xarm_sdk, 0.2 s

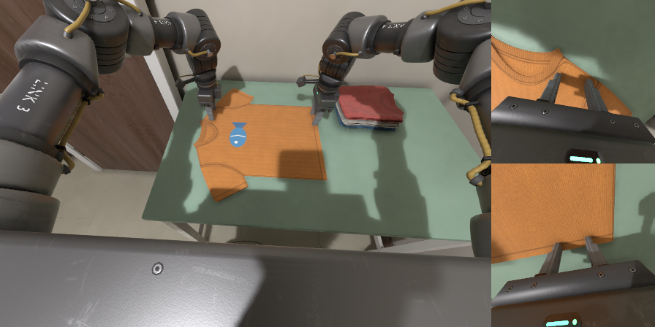R 642 -230 21, 0 0 -100, 100 0 0, 45. L 647 159 20, -1 0 -100, 100 0 -1, 45. Base. Camera 118 3 529, 51 3 -86, 5 -100 0
right.set_servo_cartesian([642.3, -230.2, 21.3, -179.9, 0.3, 89.9])
right.set_gripper_position(348)
left.set_servo_cartesian([646.7, 159.3, 20.3, -179.6, -0.1, 89.9])
left.set_gripper_position(348)
base.move(0.0, 0.0, 0.0)

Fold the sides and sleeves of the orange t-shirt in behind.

right.set_servo_cartesian([642.1, -230.2, 13.4, -180.0, 0.2, 89.9])
left.set_servo_cartesian([646.9, 159.5, 13.0, -179.7, 0.0, 89.9])
